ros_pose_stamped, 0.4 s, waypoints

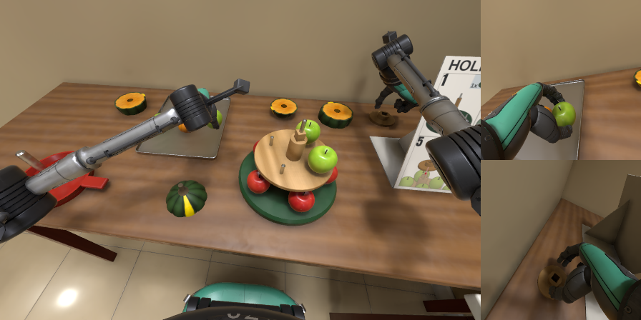R 690 -445 54, 25 -8 -96, -17 -98 4, 50, tips 15 14 125, 23 79 125, 7 79 125, -10 40 66, -21 39 59. L 567 119 82, 35 -13 -93, -86 -44 -26, 46, tips 15 -16 124, 24 -77 125, 6 -78 125, -10 -42 57, -22 -41 52. Base. Head 4 44. Camera 134 6 432, 62 5 -78, 7 -100 -1
right_pose: {position: {x: 0.6897, y: -0.4449, z: 0.0539}, orientation: {x: 0.988, y: -0.081, z: 0.129, w: 0.032}}
right_gripper: {position: 0.0504}
right_thumb: {thumb_x: 0.0153, thumb_y: 0.0138, thumb_z: 0.1246}
right_index: {index_x: 0.0234, index_y: 0.0795, index_z: 0.1255}
right_middle: {middle_x: 0.0067, middle_y: 0.0789, middle_z: 0.1254}
right_ring: {ring_x: -0.0100, ring_y: 0.0403, ring_z: 0.0658}
right_little: {little_x: -0.0213, little_y: 0.0392, little_z: 0.0595}
left_pose: {position: {x: 0.5667, y: 0.1193, z: 0.0819}, orientation: {x: -0.828, y: 0.526, z: -0.187, w: 0.041}}
left_gripper: {position: 0.0464}
left_thumb: {thumb_x: 0.0152, thumb_y: -0.0159, thumb_z: 0.1244}
left_index: {index_x: 0.0235, index_y: -0.0769, index_z: 0.1254}
left_middle: {middle_x: 0.0062, middle_y: -0.0777, middle_z: 0.1255}
left_ring: {ring_x: -0.0097, ring_y: -0.0416, ring_z: 0.0568}
left_little: {little_x: -0.0216, little_y: -0.0407, little_z: 0.0517}
base: {forward: 0.0000, left: 0.0000, turn_left: 0.000}
head: {pan: 0.069, tilt: 0.774}

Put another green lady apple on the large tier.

right_pose: {position: {x: 0.6897, y: -0.4449, z: 0.0540}, orientation: {x: 0.988, y: -0.081, z: 0.129, w: 0.032}}
right_index: {index_x: 0.0234, index_y: 0.0796, index_z: 0.1255}
right_ring: {ring_x: -0.0101, ring_y: 0.0401, ring_z: 0.0650}
right_little: {little_x: -0.0210, little_y: 0.0393, little_z: 0.0595}
left_pose: {position: {x: 0.5167, y: 0.0516, z: 0.1438}, orientation: {x: -0.769, y: 0.610, z: -0.191, w: 0.021}}
left_gripper: {position: 0.0317}
left_thumb: {thumb_x: 0.0162, thumb_y: -0.0309, thumb_z: 0.1223}
left_index: {index_x: 0.0228, index_y: -0.0704, index_z: 0.1244}
left_middle: {middle_x: 0.0062, middle_y: -0.0704, middle_z: 0.1240}
left_ring: {ring_x: -0.0107, ring_y: -0.0426, ring_z: 0.0558}
left_little: {little_x: -0.0213, little_y: -0.0409, little_z: 0.0515}
base: {forward: -0.0001, left: 0.0000, turn_left: 0.000}
